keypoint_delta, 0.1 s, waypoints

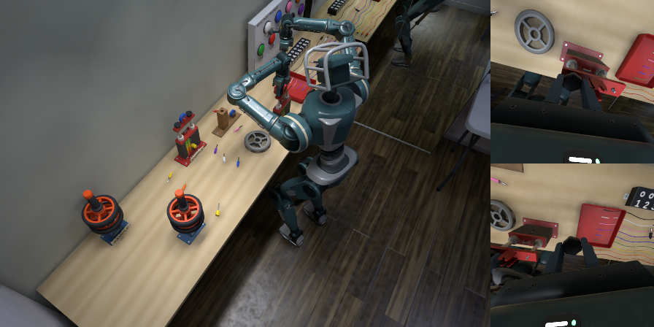R 201 1189 1600, -1 100 -1, 17 1 98, 33. L 171 1239 1367, -1 100 1, 48 0 88, 33. Base. Camera 1521, -1 81 59, 100 1 0

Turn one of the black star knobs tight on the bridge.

R501500500505501530494500467 L501499499518500474482500530 B500501500
